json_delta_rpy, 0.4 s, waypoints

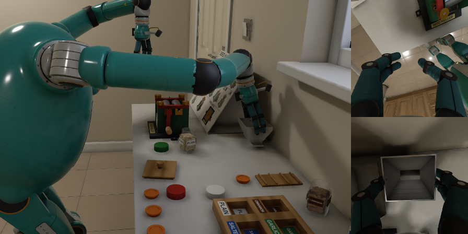R 668 -245 894, 27 -11 -96, -37 -93 0, 97, tips 0 -58 146, 12 57 147, -12 56 147. L 430 202 1061, 0 0 -100, -72 -69 0, 36, tips 0 27 145, 12 -26 147, -12 -26 146. Base. Camera -103 -1102 1284, 45 84 -32, 89 -46 2

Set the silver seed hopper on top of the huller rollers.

{"right": {"position": {"x": -46.0, "y": 17.7, "z": 73.8}, "rotation": {"roll": -0.1, "pitch": -0.1, "yaw": 0.5}, "grip": 0.65, "thumb": {"thumb_x": 0.0, "thumb_y": 30.4, "thumb_z": -1.9}, "index": {"index_x": 0.0, "index_y": -25.8, "index_z": -1.0}, "middle": {"middle_x": 0.0, "middle_y": -22.7, "middle_z": -0.8}}, "left": {"position": {"x": -0.6, "y": 0.0, "z": 0.1}, "thumb": {"thumb_x": 0.0, "thumb_y": -0.2, "thumb_z": -0.4}, "index": {"index_x": 0.0, "index_y": -0.1, "index_z": -0.1}, "middle": {"middle_x": 0.0, "middle_y": -0.4, "middle_z": -0.3}}, "base": {"forward": 0.0, "left": 0.1, "turn_left": 0.0}}
